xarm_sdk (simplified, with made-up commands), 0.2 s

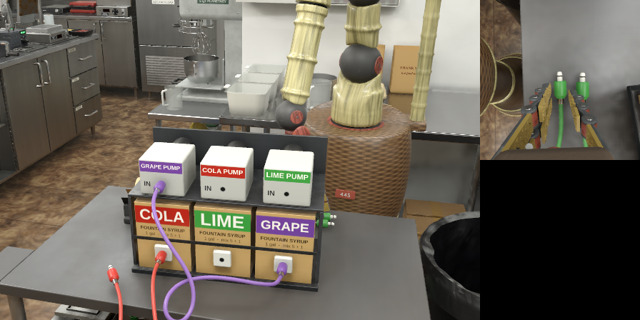R 390 -52 36, -3 33 -95, 100 4 -1, 28. Base. Camera 1663 104 697, -89 -27 -38, -29 96 0
arm.set_servo_cartesian([390.3, -52.3, 36.2, -179.3, -19.0, 92.2])
arm.set_gripper_position(182)
base.move(0.0, 0.0, 0.0)

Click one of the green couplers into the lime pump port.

arm.set_servo_cartesian([389.7, -50.7, 24.1, -179.4, -18.9, 92.2])
base.move(-0.1, 0.1, 0.0)
